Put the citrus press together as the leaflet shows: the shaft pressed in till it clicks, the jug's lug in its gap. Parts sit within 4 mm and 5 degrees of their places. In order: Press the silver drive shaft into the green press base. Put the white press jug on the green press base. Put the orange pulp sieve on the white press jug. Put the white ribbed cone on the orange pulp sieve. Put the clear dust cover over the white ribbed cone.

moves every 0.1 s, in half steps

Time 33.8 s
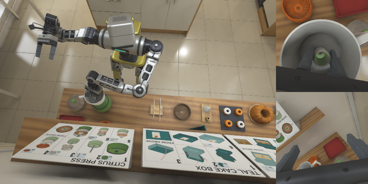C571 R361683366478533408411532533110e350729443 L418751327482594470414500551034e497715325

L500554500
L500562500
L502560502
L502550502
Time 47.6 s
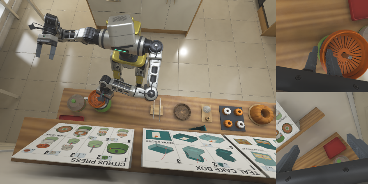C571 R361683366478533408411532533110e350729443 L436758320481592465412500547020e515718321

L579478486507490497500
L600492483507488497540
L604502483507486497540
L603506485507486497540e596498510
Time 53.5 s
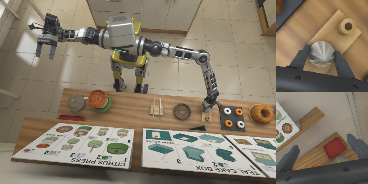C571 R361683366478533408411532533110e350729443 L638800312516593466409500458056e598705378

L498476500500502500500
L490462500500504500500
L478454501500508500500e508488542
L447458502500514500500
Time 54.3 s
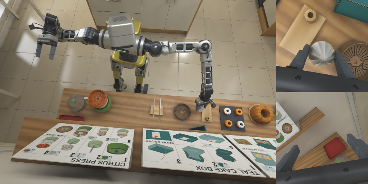C571 R361683366478533408411532533110e350729443 L616786312509592463403500478056e599698393

L395474496502526502500e499492518
L395474496502526502500e500500514
L395474496500528502500
L395476496500528500500
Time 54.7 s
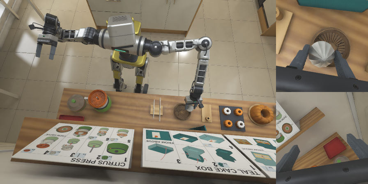C571 R361683366478533408411532533110e350729443 L593780311501593462400500498056e599696396

L395474496500528500500
L395474496500528502500
L395472496500530502500
L395472496502530500500
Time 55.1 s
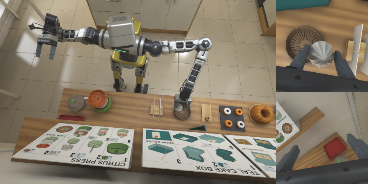C571 R361683366478533408411532533110e350729443 L570774310493592462402500520056e599696393

L397472497502530500500
L397472497500530502500
L395472496500530502500
L395472498500530500500
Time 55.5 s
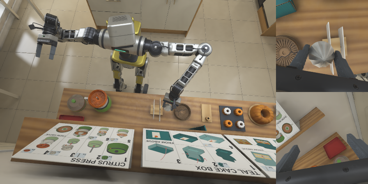C571 R361683366478533408411532533110e350729443 L547767310484593466409500541056e599700384

L397472500500530500500
L397474500500528500500
L396474502500528502500
L396476504500528502500
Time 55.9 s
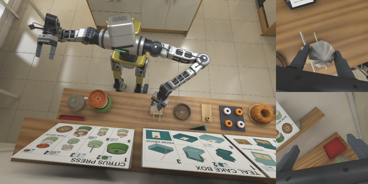C571 R361683366478533408411532533110e350729443 L524762310477593470420500561056e595706368

L396478506500528500500e461524413
L396478508500528500500e451518412
L395480510500526502500e442514414
L395484514500524502500
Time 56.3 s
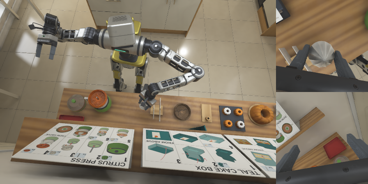C571 R361683366478533408411532533110e350729443 L501757312471593475435500576056e585710349

L397484515500524500500
L396486517500522500500
L396488519500520502500
L396490519500518502500
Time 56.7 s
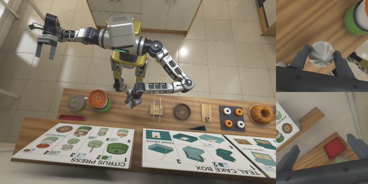C571 R361683366478533408411532533110e350729443 L478754316467593481449500586056e567713332

L398492521500514500500e405496445
L398494521500508500500
L397494523
L397496523
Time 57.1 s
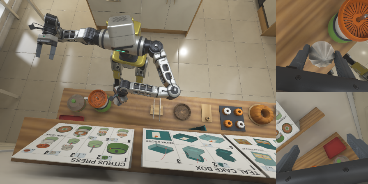C571 R361683366478533408411532533110e350728443 L455753320466593483455500589056e544713322

L399498523
L399500525
L399500523
L406500522
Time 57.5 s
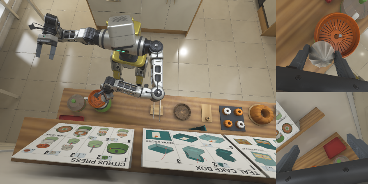C571 R361683366478533408411532533110e350729443 L433752325467593483454500589056e521712319

L418500520
L441500515
L464498509
L483498504
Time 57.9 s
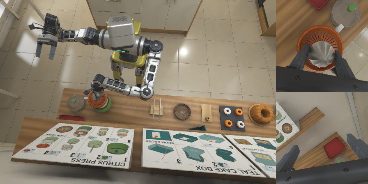C571 R361683366478533408411532533110e350729443 L419752329466593483454500589056e507712321

hold
hold
hold
L500508498
L501514496
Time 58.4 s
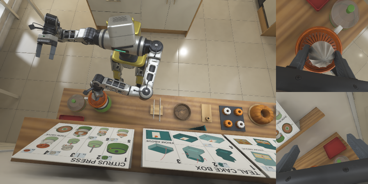C571 R361683366478533408411532533110e350729443 L418753329466592483454500589056e506712322

L501518496
L501520496
L500522498
L502520500
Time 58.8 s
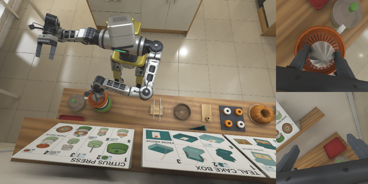C571 R361683366478533408411532533110e350729443 L418757328466592483454500589056e507714322

L500518500
L500514500
L500508500
hold
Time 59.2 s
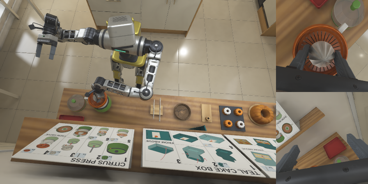C571 R361683366478533408411532533110e350729443 L419760328466592483454500589056e507716322

hold
L500508500
L500516500
L500520500
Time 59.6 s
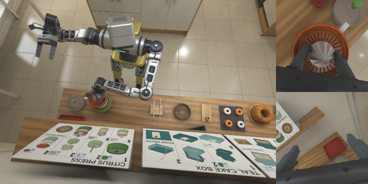C571 R361683366478533408411532533110e350729443 L419763328466593483455500589056e507717322

L500520500
L500518500
L500516500
L500510500
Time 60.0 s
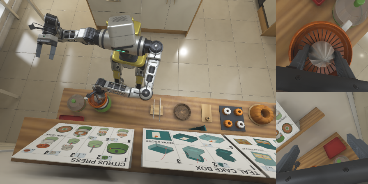C571 R361683366478533408411532533110e350729443 L418766328466592483454500589056e507719322

L500502500500500498500
hold
hold
L500502500500500500516
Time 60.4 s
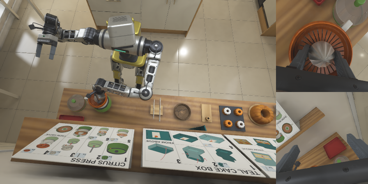C571 R361683366478533408411532533110e350729443 L418766328467593483454500589057e507719322

hold
L500502500
hold
R500502500500500500460 L500498500
R500512498498496500460 L500488500
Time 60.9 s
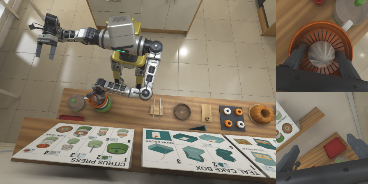C571 R361683366478533408411532533110e350729443 L419767328467593483454500589072e507719322

R499528496498492500460 L500474500
R495556491498488500482 L500454500
R494580483500482500500 L504438503
R494592471504480499500 L521430509500500502500
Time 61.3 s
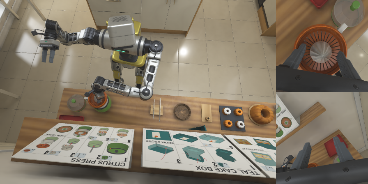C571 R360695364487532406408532524052e357743444 L419757329467593483454500589072e507714322

R496596459508482499500 L542432518
R498596449514484498500e532526517 L567452524500500502500
R499592441521486497500e508498513 L587474529
R499590437527490498500e485478504 L595488527
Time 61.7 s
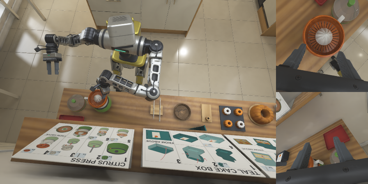C571 R360713355498540408407532515052e364750447 L430747333465592482454500589072e518710319

R502590436529492498500e468462495 L598494523
R503590438533496499500 L592494520
R505588442536498501500 L580494516503500496500
R508586449536500503500 L559496511
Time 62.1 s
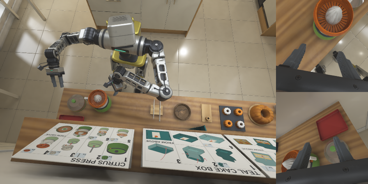C571 R361736339504562422406529518052e356739444 L452744338465592482454500589072e536709320

R511582455536502503500 L535500507
R509566469530502505500 L516500504
R505548483523504506500e471430463
R503542490520504503500e488478462
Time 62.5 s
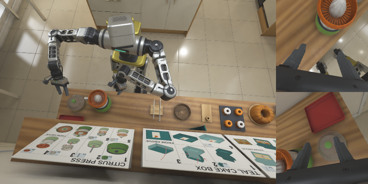C571 R363751332501578438405521525052e346722435 L457744339466593483454500589072e540709321

R505546491522504503500
R514560490529504506500
R517568493533506509500
R518566499531506511500e518548436
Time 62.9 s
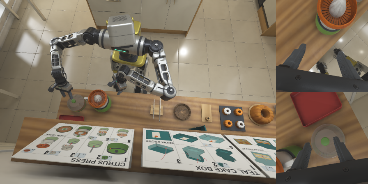C571 R365762330497588453406513530052e348731422 L457744339466593483454500589072e540709321

R516554502527504510500e514530449
R512536504519502507500
R508522503511502506500
hold
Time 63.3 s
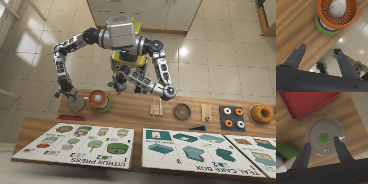C571 R368773331489595470406500534052e350736414 L457744339466593483454500589072e540709320

hold
hold
R497508495
R493518493
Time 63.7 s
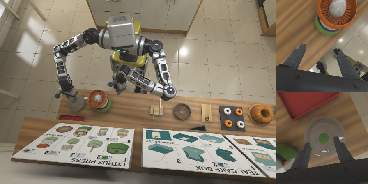C571 R368774330489595470406500534052e351737413 L457744339466593483454500589072e540709320

R491528491500500498500
R489536490
R493538493
R497532493
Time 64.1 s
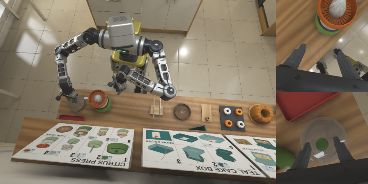C571 R366782328490595470406500534052e352739413 L457744339466593483454499589072e540709321

R499524496
R498518498
R500510500
R500502500498502500500
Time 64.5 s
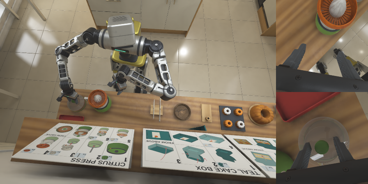C571 R366785328490595470406501535052e353740413 L457744339466593483454499589072e540709321

hold
R500500500500500500500
R500500500500500500460
R500500500500500500460
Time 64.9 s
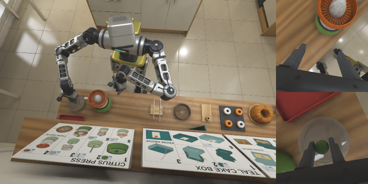C571 R366785328489595470406501535029e352740414 L457744339466593483454499589072e540709321

R500500500500500500468
hold
R500498500
R500486500
R500470498500498500500
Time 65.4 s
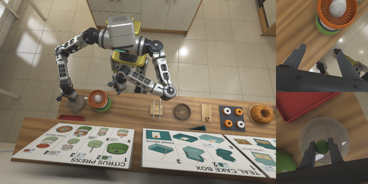C571 R366783328490595470406501535028e352740414 L457744339466593483454499589072e540709321

R498446498500490500500
R498424498500482500500
R499408494500474500500
R504400488500470500500
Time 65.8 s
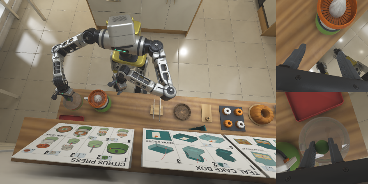C571 R366766327494595468402501520028e350735411 L457744339466593483454500589072e540709321

R514398486500466500500
R528402486500464500500
R545408487500464500500e504472448
R556416488500464500500e499454451
